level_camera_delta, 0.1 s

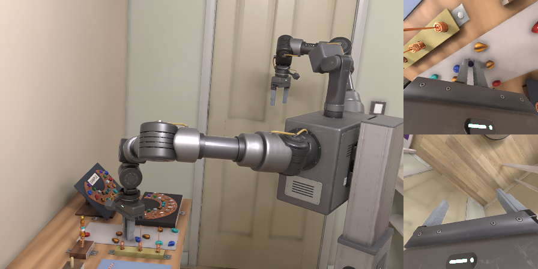R 388 285 1952, 0 100 0, -62 0 -78, 110. L -196 652 1241, 0 100 0, -68 0 73, 13. Base. Camera 670, 2 23 97, 100 -7 0

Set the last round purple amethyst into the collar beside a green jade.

R500500500 L500500500500500500487 B500500500
